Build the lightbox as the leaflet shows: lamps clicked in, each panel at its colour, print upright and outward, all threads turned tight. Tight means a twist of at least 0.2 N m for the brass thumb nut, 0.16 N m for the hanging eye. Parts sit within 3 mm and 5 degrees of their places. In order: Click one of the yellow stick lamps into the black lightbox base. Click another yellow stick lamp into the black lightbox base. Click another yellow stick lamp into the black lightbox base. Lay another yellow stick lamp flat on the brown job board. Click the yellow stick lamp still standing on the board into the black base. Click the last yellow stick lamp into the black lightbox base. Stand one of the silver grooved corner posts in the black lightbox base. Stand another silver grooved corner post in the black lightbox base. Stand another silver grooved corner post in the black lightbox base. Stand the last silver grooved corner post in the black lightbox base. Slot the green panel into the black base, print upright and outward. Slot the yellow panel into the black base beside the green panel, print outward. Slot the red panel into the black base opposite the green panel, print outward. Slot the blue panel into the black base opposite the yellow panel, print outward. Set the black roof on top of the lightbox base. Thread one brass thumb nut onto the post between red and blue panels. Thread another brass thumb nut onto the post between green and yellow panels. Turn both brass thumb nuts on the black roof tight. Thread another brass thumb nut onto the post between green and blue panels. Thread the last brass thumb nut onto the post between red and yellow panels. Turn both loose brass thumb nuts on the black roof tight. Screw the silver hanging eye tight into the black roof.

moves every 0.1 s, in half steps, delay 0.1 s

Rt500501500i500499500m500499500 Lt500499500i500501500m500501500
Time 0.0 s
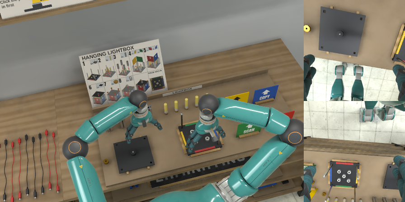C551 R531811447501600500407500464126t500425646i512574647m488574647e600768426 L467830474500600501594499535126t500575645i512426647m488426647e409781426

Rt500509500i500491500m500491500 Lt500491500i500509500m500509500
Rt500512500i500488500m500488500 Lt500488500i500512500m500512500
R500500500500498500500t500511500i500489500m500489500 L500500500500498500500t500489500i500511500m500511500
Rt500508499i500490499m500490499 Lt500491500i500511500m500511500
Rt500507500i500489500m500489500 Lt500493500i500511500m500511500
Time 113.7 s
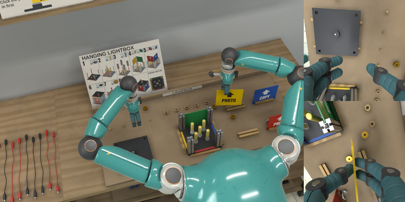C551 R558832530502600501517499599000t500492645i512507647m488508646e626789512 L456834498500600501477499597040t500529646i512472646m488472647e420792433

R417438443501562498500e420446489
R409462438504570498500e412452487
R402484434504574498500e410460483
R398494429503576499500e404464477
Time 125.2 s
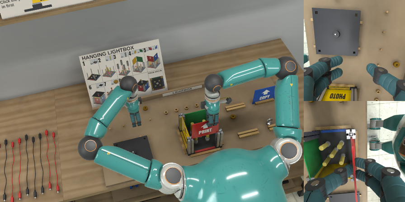C551 R539828483499600494523495403000t500492645i512506646m488507646e612772505 L456834498500600501477499597040t500529646i512472646m488472647e420792433

hold
hold
R500520500
R500542500
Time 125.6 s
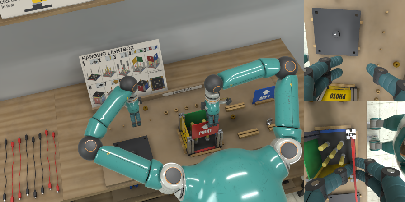C551 R539830483499600494523495403000t500492645i512506646m488507646e612773506 L456834498500600501477499597040t500529646i512472646m488472647e420792433

R500558500
R500564500
R500566500
R502564501e493520512
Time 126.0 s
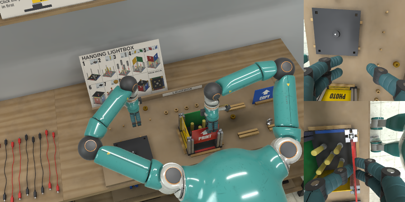C551 R539844483500600494523495403000t500492645i512506646m488507646e611779509 L456834498500600501477499597040t500529646i512472646m488472647e420792433

R502554501500502500500
R500544500
R500532500
R500520500
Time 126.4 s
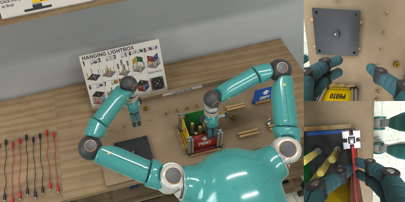C551 R539853484500600494522494403000t500492645i512506646m488507646e609782511 L456835498500600501477499597040t500529646i512472646m488472647e420792433

R500510500
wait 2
R500504500t500506497i500494497m500495497
R500504500500498500500t500499500i500499500m500499500
Rt500498500i500502500m500502500
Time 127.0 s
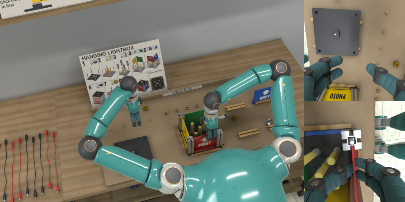C551 R539854484499600494522495403000t500491645i512507646m488507646e609782511 L456834498500600501477499597040t500529646i512472646m488472647e420792433

R500498500t500497500i500503500m500503500
R502476501t500497500i500504500m500504500
R508450507t500492500i500509500m500509500
R530438525t500491500i500511500m500511500
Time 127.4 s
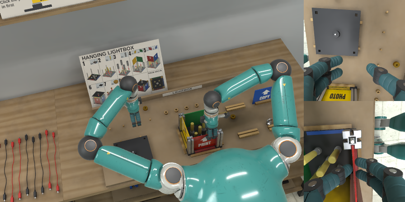C551 R540849484499600494523495403007t500487645i512511646m488511646e611781510 L456835498500600501477499597040t500529646i512472646m488472647e420792433

R556442547501500498500t500492500
R578464565
R589492574501500498500e603518484
R593506579503500499500e599522478
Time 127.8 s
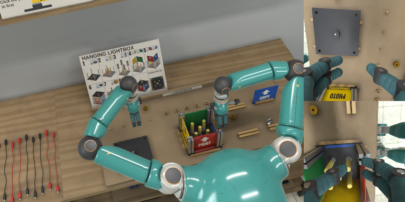C551 R555842496499600495523495403024t500479645i512520646m488520646e629782507 L456834498500600501477499597040t500529646i512472646m488472647e420792433

R594508580
R593508579503500499500
R593510579
R593508579504500498500
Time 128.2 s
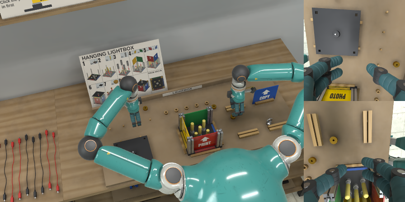C551 R575843513499600496523496403024t500479645i512520646m488520646e649788501 L456834498500600501477499597040t500529646i512472646m488472647e420792433

R594508580
R593508579
R594508580504500498500e541514471
R593508579e532510475
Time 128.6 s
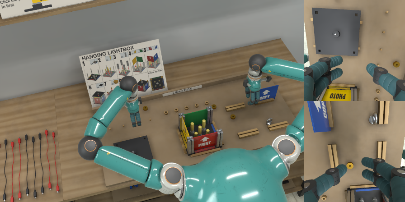C551 R593845528499600497523497403024t500479645i512520646m488520646e658793496 L456834498500600501477499597040t500529646i512472646m488472647e420792433

R591508578503498499500e523510481
R590508575503498499500
R586508570
R568506557
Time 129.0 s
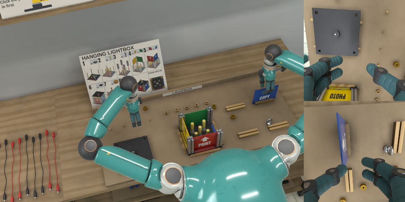C551 R615847547499600498524499403024t500479645i512520646m488520646e664796491 L456834498500600501477499597040t500529646i512472646m488472647e420792433

R546504539504500498500
R523502521
hold
hold
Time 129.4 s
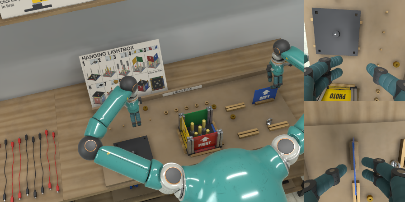C551 R621847552500600500524500403024t500479645i512520646m488520646e664797492 L456834498500600501477499597040t500529646i512472646m488472647e420792433

R498500499500500500500
Rt500503500i500496500m500497500
R497512501t500504500m500496500
R497526501i500496500
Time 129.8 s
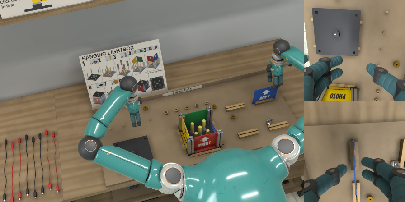C551 R621848552500600500524500403020t500481645i512518646m488519646e664797492 L456834498500600501477499597040t500529646i512472646m488472647e420792433

R498534499t500504500i500496500m500496500
R498534499t500504500i500496500m500496500
R498530499i500496500
R500524500t500504500i500496500m500496500
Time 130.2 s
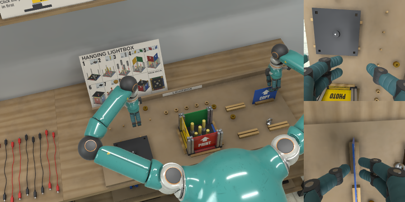C551 R620855552500600500524500403012t500485645i512513646m488514646e664799492 L456834498500600501477499597040t500529646i512472646m488472647e420792433

R500514500t500504500i500496500m500496500
Ri500496500m500496500
Rt500504500i500495500m500496500
Rt500504500i500495500m500496500
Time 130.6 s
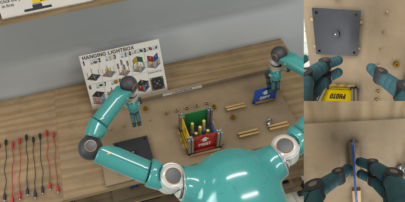C551 R620857552500600500524500403003t500489645i512509646m488510646e665799492 L456834498500600501477499597040t500529646i512472646m488472647e420792433

Ri500495500m500496500
Rt500499500i500500499m500496500
R500496500500498500500t500501500i500498499m500499500
R500476500t500507497i500495497m500497498
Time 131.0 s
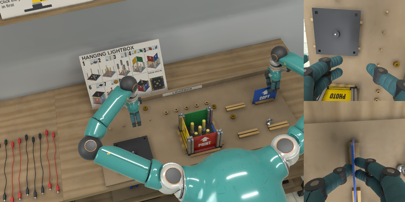C551 R620857552500600500524500403001t500489646i512508647m488507647e665799492 L456834498500600501477499597040t500529646i512472646m488472647e420792433

R493456496500496500500t500513494i500491496m500493496
R461450476500478500500t500516492i500488495m500490495
R425454458501458498500t500514493e483478509
R408460447499448497500e475476515
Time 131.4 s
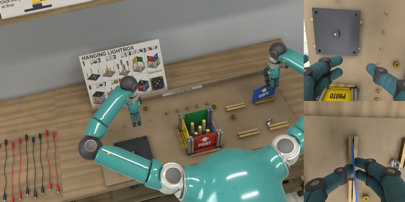C551 R612847547500600500540500408000t500492645i512506646m488507646e663796493 L456834498500600501477499597040t500529646i512472646m488472647e420792433

R403460444499444497500e466476522
R401460443499442497500i500490496
R401458443499442497500
R402458441498442499500
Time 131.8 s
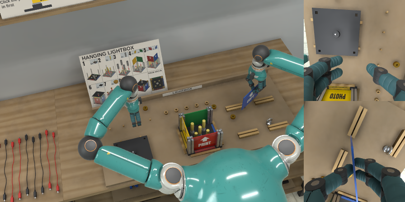C551 R592839535503600501574499433000t500492645i512506646m488507646e654791498 L456834498500600501477499597040t500529646i512472646m488472647e420792433

R402458441498444499500
R402460441498444499500e431470529
R400460440498442496500e421466527
R402458441498442496500e416468524
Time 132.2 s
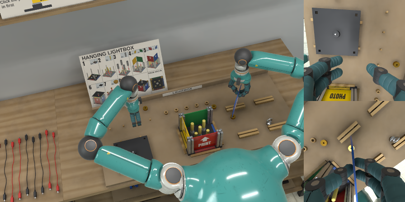C551 R571830523505600502595496470000t500492645i512506646m488507646e640785505 L456834498500600501477499597040t500529646i512472646m488472647e420792433

R401458443497444498500e410472521
R405460445497446498500e409474516
R411466447497448498500e410478509
R428480457498458499500
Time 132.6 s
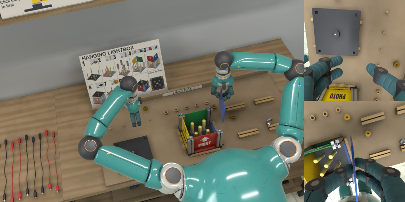C551 R550821511506600502599493511000t500492645i512506646m488507646e620779508 L456835498500600501477499597040t500529646i512472646m488472647e420792433

R452494471498472499500
R474500485500484500500
hold
R500500500499500502500
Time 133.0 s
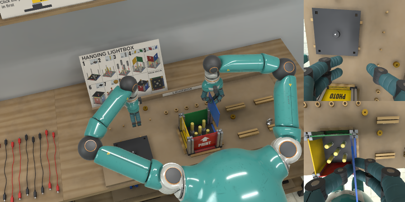C551 R544821507507600503597493525000t500492645i512506646m488507646e613778509 L456834498500600501477499597040t500529646i512472646m488472647e420792433

hold
R502502501
R510504506492504498500
R517510510486508496500
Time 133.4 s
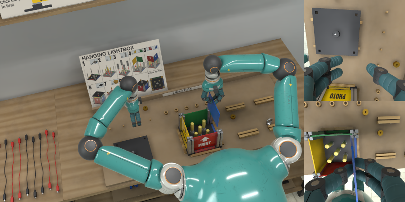C551 R544821507507600500597493524000t500492645i512506646m488507646e613779509 L456834498500600501477499597040t500529646i512472646m488472647e420792433

R514522508489508498500
R505530503
R500528500
R498518499
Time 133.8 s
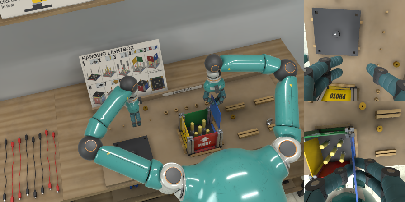C551 R546826508508600495598494521000t500492645i512506646m488507646e615782511 L456834498500600501477499597040t500529646i512472646m488472647e420792433

R500512500
R500512500
R500508500
hold
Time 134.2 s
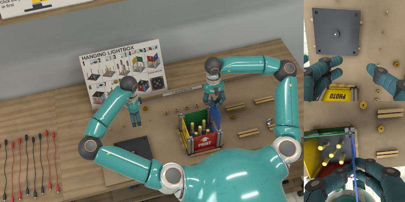C551 R546829508508600495598494521000t500492645i512506646m488507646e615783511 L456834498500600501477499597040t500529646i512472646m488472647e420792433

hold
R501520498
R500542500501500498500
R500556500e499518509
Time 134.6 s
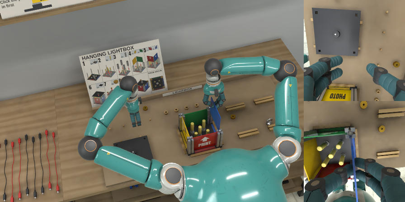C551 R546833508508600495598493521000t500492645i512506646m488507646e615785512 L456834498500600501477499597040t500529646i512472646m488472647e420792433

R498562499e501522510
R499564497500498500500e503526511
R500564500e503528511
R500554500e499524509
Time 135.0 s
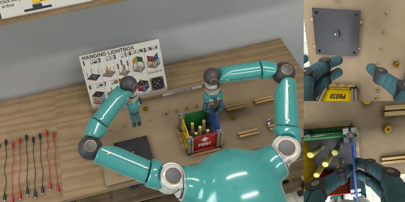C551 R546847508509600496597492521000t500492645i512506646m488507646e616791514 L456835498500600501477499597040t500529646i512472646m488472647e420792433

R500544500e496518507
R500530500
R500520500500500500500
R500512500
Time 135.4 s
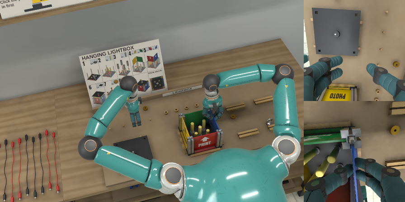C551 R546854508509600495597492521000t500492645i512506646m488507646e615794516 L456834498500600501477499597040t500529646i512472646m488472647e420792433

hold
hold
Rt500507497i500495498m500495498 L497522486t500503500i500497500m500497500
Rt500499500i500499500m500499500 L491546472
Rt500498500i500502500m500502500 L485570456i500497500m500497500
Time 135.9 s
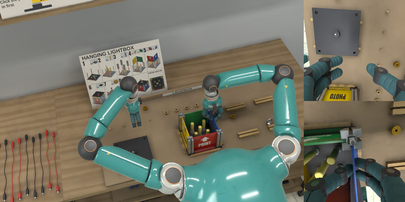C551 R546854508509600496597492521000t500492645i512507646m488507646e615794516 L455838496500600501477499597042t500530646i512471646m488471647e419793430

R500498500t500497500i500503500m500503500 L482588445
R500476500t500497500i500504500m500504500 L480596439
R508450502t500492500i500509500m500508500 L481590442
R539444516502500501500i500509500 L486570454
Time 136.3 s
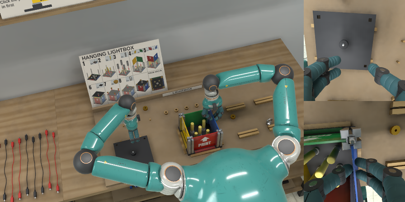C551 R546851508509600495597492521005t500488645i512510646m488511646e616792515 L451856485500600501477499597046t500532646i512469646m488469647e415798416

R574454533502500504500m500506500 L492548467
R601466546502500504500 L496526484
R610472550502500504500e609498463
R610476550502500504500
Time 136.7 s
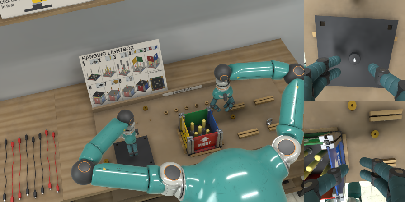C551 R563842515506600497598495521019t500482645i512518646m488517646e636791509 L449866479500600501477499597046t500532646i512469646m488469647e415800412

R610476550504500505500
R608476549504500505500
R603478546502500504500
R583482536501500503500
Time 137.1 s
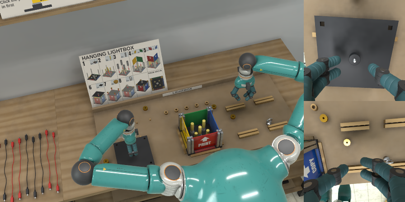C551 R586836526501600499598499521019t500481645i512518646m488517646e655793498 L449865479500600501477499597046t500532646i512469646m488469647e415800412

R557488525502500501500
R530494513
hold
hold
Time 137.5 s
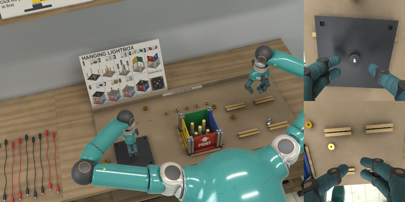C551 R597834530500600500598500521019t500481645i512518646m488517646e660794495 L449865479500600501477499597046t500532646i512469646m488469647e415800412

hold
hold
L500514500500502500500t500496500i500504500m500505500
L499526502t500495500i500505500
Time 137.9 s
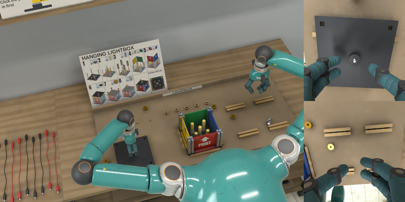C551 R597834530501600500598499521019t500481645i512518646m488517646e660794495 L449866479500600501477499597046t500532646i512469646m488469647e415800412

L501532503t500495500m500505500
L501532503t500495500i500505500m500505500
L502530501t500495500i500505500m500505500
L500524500t500495500m500505500
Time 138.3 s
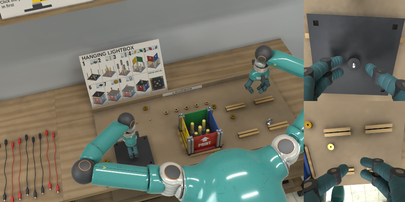C551 R596834530501600500598499521019t500481645i512518646m488517646e660794495 L449873479500600501478499598034t500526646i512475646m488475647e415801414

L500512500t500495500i500505500m500505500
Lt500495500i500505500m500505500
Lt500495500m500505500
Lt500495500i500505500m500505500
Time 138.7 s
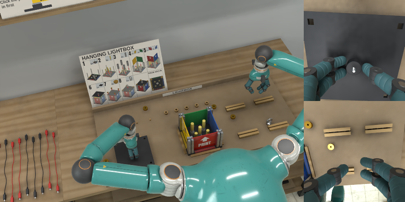C551 R596834530501600500598499521019t500481645i512518646m488517646e660794495 L449875479500600501478499598023t500520646i512480646m488481647e415801414

Lt500500499i500505500m500505500
Lt500501500m500501500
Lt500491497i500505498m500506498
Lt500482493i500509496m500511495
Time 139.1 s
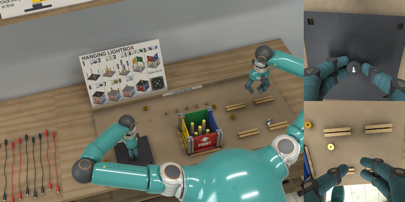C551 R596834530501600500598499521019t500481645i512518646m488517646e660794495 L449875479500600501478499598018t500519646i512484647m488484647e415801414

Lt500476489i500514494m500516493
L500492500t500478490
L504478500i500515494m500516494
L526460506
L552446515
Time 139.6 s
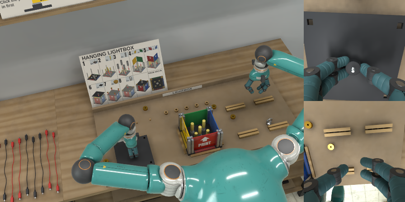C551 R596834530501600500598499521019t500481645i512518646m488517646e660794495 L450872479500600501478499597016t500517645i512484646m488484646e415800415

L574434521498500499500e508482556
L588428525e514476574
L594424526e522470583
L596426527e531466588
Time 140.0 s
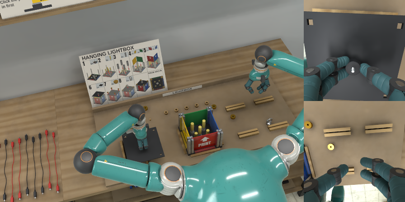C551 R596834530501600500598499521019t500481645i512518646m488517646e660794495 L467858484500600501478499598016t500517645i512484646m488484646e418796429

L596424527e540462589
L596430527e548462587
L606450529498500499500e558464593
L613472530e569468595
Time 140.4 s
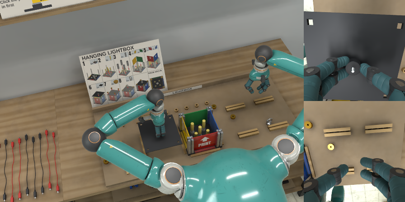C551 R596834530501600500598499521019t500481645i512518646m488517646e660794495 L488843489500600500478500597016t500517645i512484646m488484646e428788449

L616488532e579474594
L616496532e585482588
L616500532e592484581
L608500530e591486566
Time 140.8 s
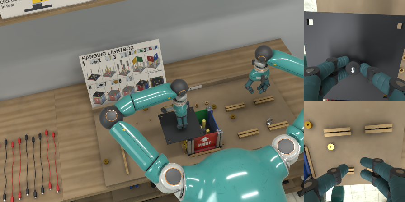C551 R596834530501600500598499521019t500481645i512518646m488517646e659794495 L513840496500600499478501598016t500517645i512484646m488484646e447783468

L586502524e575492550
L558504516e550496530
L527502509
hold
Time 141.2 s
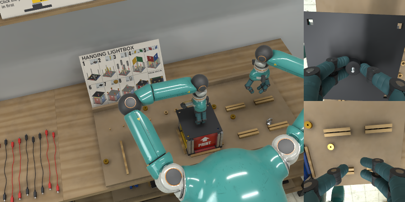C551 R597834530501600500598499521019t500481645i512518646m488517646e660794495 L529841500500600499478501598016t500517645i512484646m488484646e458782475

L500500500
hold
hold
L499500502498500499500
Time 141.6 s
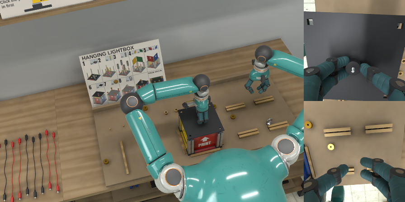C551 R596834530501600500598499521019t500481645i512518646m488517646e660794495 L530841500501600499478501598016t500517645i512484646m488484646e459782476

L499504502
L499510502
L502514501500502500500
L502514501
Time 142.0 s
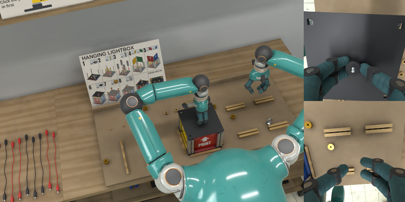C551 R596834530501600500598499521019t500481645i512518646m488517646e660794495 L530843501501600499478502598016t500517645i512484646m488484646e459783476

L500514500
L498516499
L500514500
L500508500
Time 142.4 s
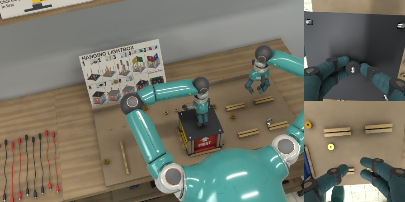C551 R596834530501600500598499521019t500481645i512518646m488517646e660794495 L530847501501600499479502598016t500517645i512484646m488484646e458784477

Lt500481492m500517493
hold
hold
R483514506500490500500t500491500i500509500m500509500 Lt500490496i500508497m500509497
R461530511500480500500t500487500i500512500m500513500e475500522 L500504500500498500500t500499500i500501500m500501500
